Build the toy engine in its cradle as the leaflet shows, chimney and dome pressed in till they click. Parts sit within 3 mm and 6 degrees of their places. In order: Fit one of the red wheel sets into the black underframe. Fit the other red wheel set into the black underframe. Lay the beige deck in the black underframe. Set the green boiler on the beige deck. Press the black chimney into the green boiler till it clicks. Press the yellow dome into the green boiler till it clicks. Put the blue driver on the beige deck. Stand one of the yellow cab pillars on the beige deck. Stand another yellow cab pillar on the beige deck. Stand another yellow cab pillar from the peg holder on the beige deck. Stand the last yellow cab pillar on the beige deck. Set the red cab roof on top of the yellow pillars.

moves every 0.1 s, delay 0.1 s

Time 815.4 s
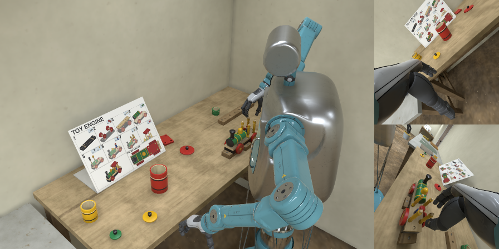C532 R578739650491599493407489465050t515515625i521580626m504580626e635632653 L505750457499600500576501435096t515512623i521394624m504394625e560654401

R462515520501518499500t500485500i500517499m500518499
R460515518501519499500t500488499
R457515515501519499500t500493499i500506499
R455515513501518498500i500502500
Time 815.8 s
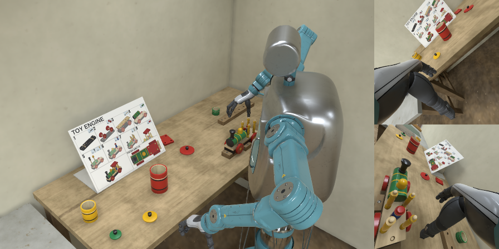C532 R560746660491600497401491495094t515492624i521602625m504602625e632647659 L505750457500600500576501435096t515512623i521394624m504394625e560654401

R452514509501518498500m500501500
R450513507501519499500
R447511504501518499500
R446510502501518499500
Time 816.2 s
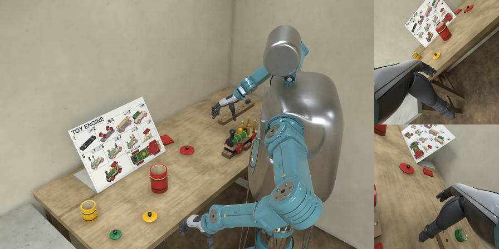C532 R540753663494600499402494521096t515490624i521603625m504603625e621663665 L505750457499600500576501435096t515512623i521394624m504394625e560654401

R446510499501518499500
R447509496501517499500
R447508493501516499500
R447508491501516499500
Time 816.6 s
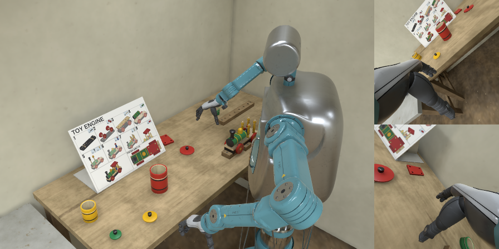C532 R518757662496600500411496545096t515490624i521603625m504603625e597670668 L505750457500600500576501435096t515512623i521394624m504394625e560654401

R447507489500516499500
R448506487500516499500
R449505485500515499500
R450505483500514500500e444512476
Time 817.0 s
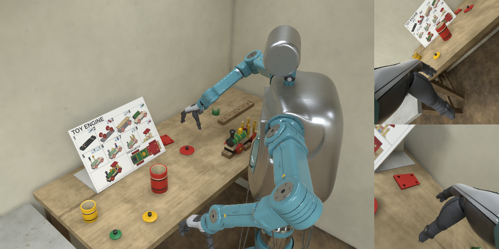C532 R496760657498600501424498565096t515490624i521603625m504603625e573677662 L505750457499600500576501435096t515512623i521394624m504394625e560654401

R450505481500514500500e445511470
R451505481500514500500e448512465
R457506481500512499500
R464507483500509499500
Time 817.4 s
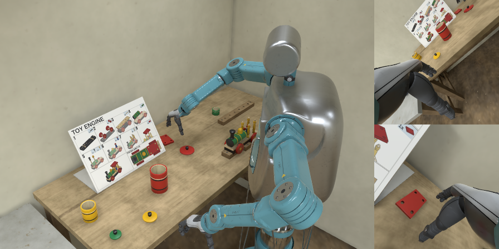C532 R475762649499600500438500579096t515490624i521603625m504603625e551681648 L505750457499600500576501435096t515512623i521394624m504394625e560654401

R476508488500505500500
R488508494
R496507498
R499505499
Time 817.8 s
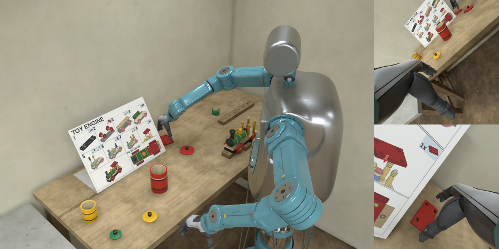C532 R467765645500600500444500583096t515490624i521603625m504603625e545685640 L505750457499600500576501435096t515512623i521394624m504394625e560654401

hold
hold
hold
R500500501
hold
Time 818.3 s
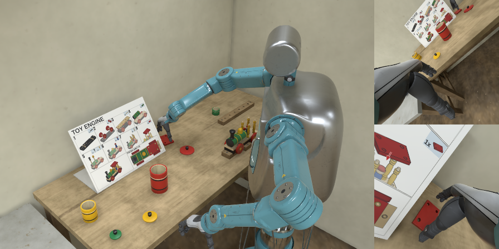C532 R467766645500600500443500582096t515490624i521603625m504603625e545685640 L505750457499600500576501435096t515512623i521394624m504394625e560654401

hold
hold
R500507501
R501514502
R501516501
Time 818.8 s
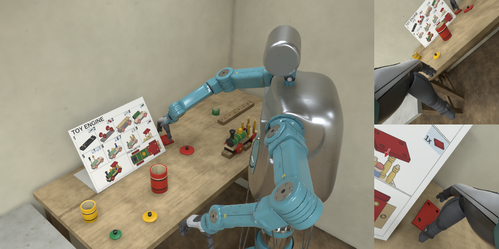C532 R467769645500600500443500583096t515490624i521603625m504603625e545687638 L505750457499600500576501435096t515512623i521394624m504394625e560654401

R501514500
R500510500
R500506500
hold
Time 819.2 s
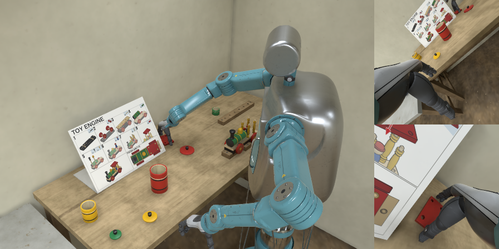C532 R467773645500600500444500583096t515490624i521603625m504603625e544690636 L505750457499600500576501435096t515512623i521394624m504394625e560654401

R500502500
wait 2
Rt500504501i500498501m500496501
Rt500506500i500496500m500494500
Ri500496500
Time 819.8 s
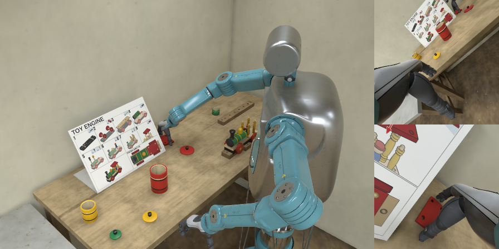C532 R467773645500600501444499583092t515494625i521600626m504601625e544690636 L505750457499600500576501435096t515512623i521394624m504394625e560654401

Rt500504500i500496500
Rt500505500i500495500m500494501
Rt500506500m500494501
Rt500506500i500496500m500494501
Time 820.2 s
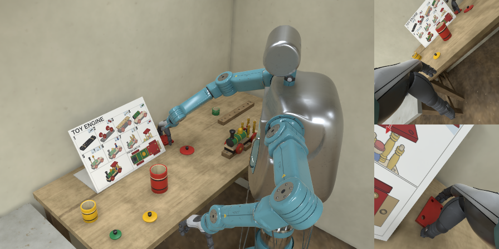C532 R467773645500600501443499582083t515499624i521595626m504598625e544690636 L505750457499600500576501435096t515512623i521394624m504394625e560654401

Rt500506500i500496500m500494500
Rt500501500i500501500
Ri500501500m500495500
Rt500502500i500499500m500499500
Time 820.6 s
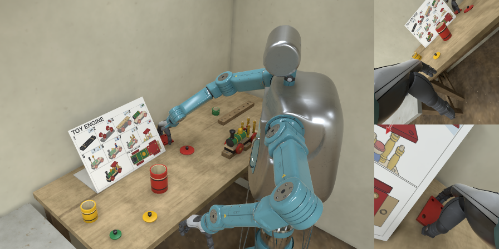C532 R467773645500600500443499582078t515501624i521594625m504594625e544690636 L505750457499600500576501435096t515512623i521394624m504394625e560654401

Rt500510501i500493501m500497501
Rt501518500i500489500m500494500
Rt501523499i500486500m500492500
Rt501522499m500491500
Rt501522499i499486501
hold
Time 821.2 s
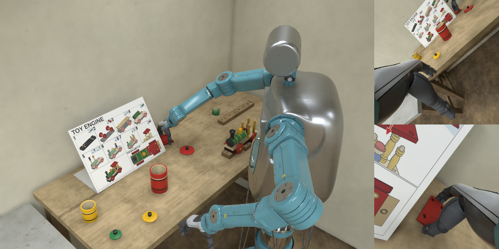C532 R467773645500600500443500582075t515504624i521593625m504594625e544690636 L505750457499600500576501435096t515512623i521394624m504394625e560654401

hold
R500494499
R501484500500499500500
R505470502500494500500e510478523
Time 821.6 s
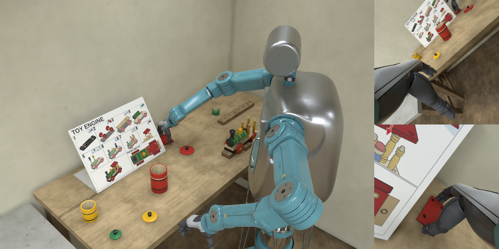C532 R467772645500600500443500582075t515504624i521593625m504594625e545688638 L505750457500600500576501435096t515512623i521394624m504394625e560654401

R512461504500488500500e519471533
R519455506500484500500e529468538
R524453508500483500500e535469537
R529453509499482499500
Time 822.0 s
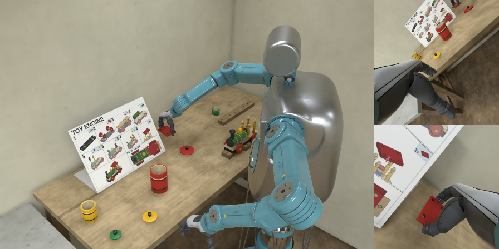C532 R472755647499600501430499571075t515504624i521593625m504594625e556675653 L505750457499600500576501435096t515512623i521394624m504394625e560654401

R532454508499481499500
R534456507500481499500
R536458506500481499500
R538460505499480499500
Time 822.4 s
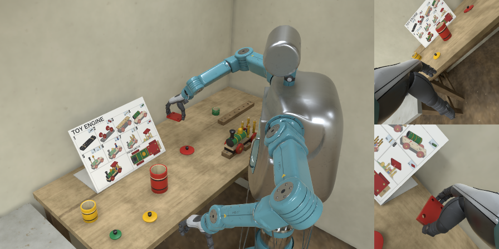C532 R486736650499600501413499550075t515504624i521593625m504594625e576666665 L505750457499600501576501435096t515512623i521394624m504394625e560654401

R540462504499480500500
R542465504500480500500
R543468502500480499500
R543472501500480499500
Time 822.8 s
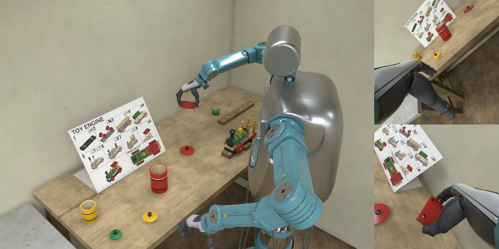C532 R503721652499600501403499523075t515504624i521593625m504594625e599662668 L505750457499600501576501435096t515512623i521394624m504394625e560654401

R544475499499481499500
R545478498499481499500
R547482497499480499500
R548486496500480500500e545508486
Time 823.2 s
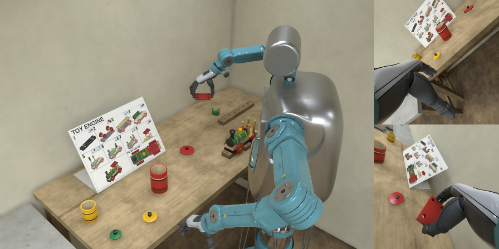C532 R522711652499600500400499495075t515504624i521593625m504594625e619663666 L505750457499600500576501435096t515512623i521394624m504394625e560654401

R548490495500480500500e542511484
R548495494499480499500e539511481
R548499493499480499500e536510480
R549506492500480499500e534511478
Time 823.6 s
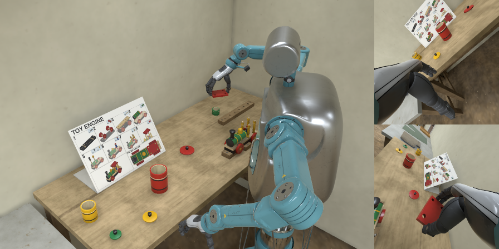C532 R542707650499600500406499467075t515504624i521593625m504594625e637667658 L505750457499600500576501435096t515512623i521394624m504394625e560654401

R549512490500480499500e533511476
R547520489499481499500e532512474
R545528489499481499500
R539536490499482499500
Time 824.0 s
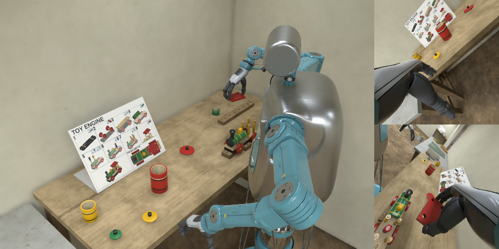C532 R559712646499600500416499445075t515504624i521593625m504594625e648671650 L505750457499600500576501435096t515512623i521394624m504394625e560654401

R533542491500484499500
R523543493500489500500e509507488
R514541496500493500500e503509494
R507531498
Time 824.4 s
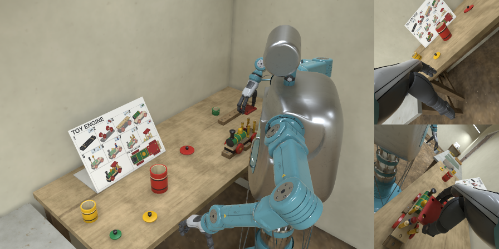C532 R574731642499600500431499427075t515504624i521593625m504594625e655675642 L505750457499600500576501435096t515512623i521394624m504394625e560654401

R503520500
R501511500
R500506500
hold
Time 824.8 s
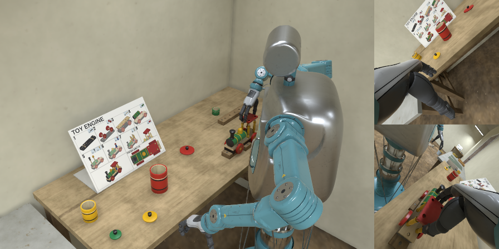C532 R575739642499600500433499426075t515504624i521593625m504594625e655675642 L505750457499600500576501435096t515512623i521394624m504394625e560654401

hold
R500500500
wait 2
R501504500500499500500
R501508500500499501500
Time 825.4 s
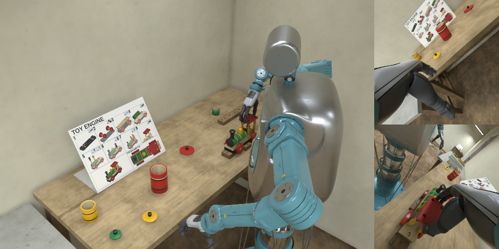C532 R575740642500600500433500426075t515504624i521593625m504594625e655675642 L505750457499600500576501435096t515512623i521394624m504394625e560654401

R501508500
R501507500
R500506500
R500504500
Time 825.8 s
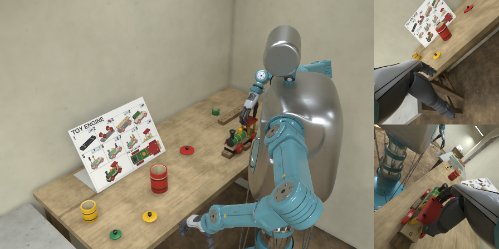C532 R576743642499600500433499425075t515504624i521593625m504594625e655676642 L505750457499600500576501435096t515512623i521394624m504394625e560654401

hold
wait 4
Rt500511500i500493501m500496500
Rt500499500i500499500m500499500
Ri500501500m500501500
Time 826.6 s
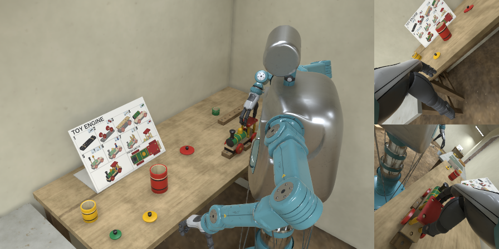C532 R576743642499600500433499425076t515503624i521594625m504594625e655676642 L505750457499600500576501435096t515512623i521394624m504394625e560654401

Rt500499500i500502500m500502500
Rt500499500i500502500m500503500
Rt500498500i500503500m500503500
Rt500493500i500505500m500505500
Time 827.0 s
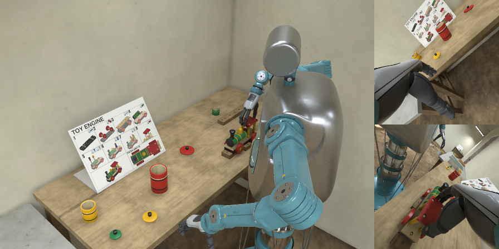C532 R576744642499600500433499425082t515500624i521597625m504597625e655676642 L505750457499600500576501435096t515512623i521394624m504394625e560654401

Ri500503500m500503500
hold
hold
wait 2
R500492500m501500500
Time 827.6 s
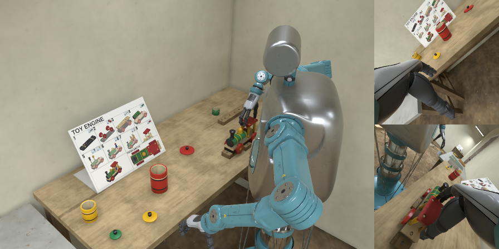C532 R576744642499600500433499425091t515494624i521600625m503600625e655676642 L505750457499600500576501435096t515512623i521394624m504394625e560654401

R500484500
R500474501e504498496
R501469504
R504469519
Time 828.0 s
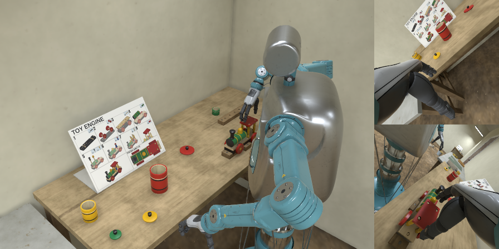C532 R576734643499600500433499425091t515494624i521600625m504600625e656675641 L505750457499600500576501435096t515512623i521394624m504394625e560654401

R509474536500500500500
R512483548e493500508
R512491551
R511497549
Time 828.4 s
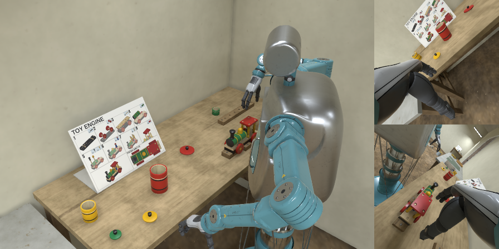C532 R580726661498600500433498426091t515494624i521600625m504600625e654674644 L505750457499600500576501435096t515512623i521394624m504394625e560654401

R510501543
R508502532
R505502520
R503501511
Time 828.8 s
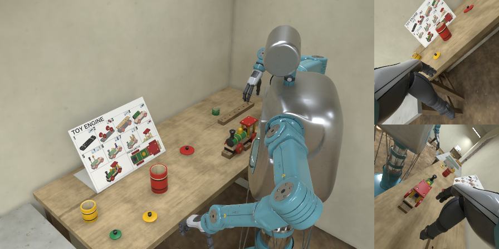C532 R583726675498600499433498425091t515494624i521600625m504600625e649673649 L505750457499600500576501435096t515512623i521394624m504394625e560654401

R501501506
hold
R500501501
hold
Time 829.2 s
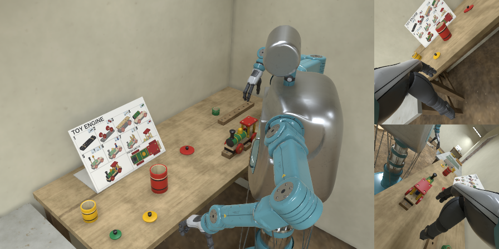C532 R584726676498600500433499425091t515494624i521600625m504600625e649672649 L505750457499600500576501435096t515512623i521394624m504394625e560654401

hold
hold
hold
hold
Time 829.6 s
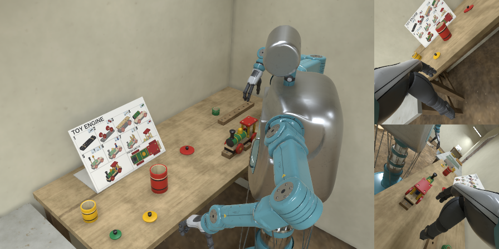C532 R584726676498600500433499425091t515494624i521600625m504600625e649672649 L505750457499600500576501435096t515512623i521394624m504394625e560654401

hold
hold
hold
hold
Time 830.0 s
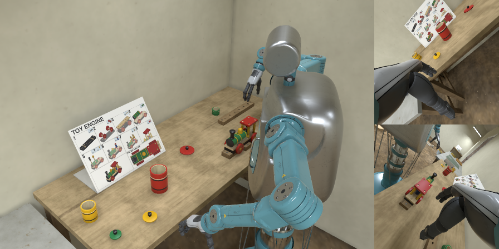C532 R584726676498600500433499425091t515494624i521600625m504600625e649672649 L505750457499600500576501435096t515512623i521394624m504394625e560654401

done
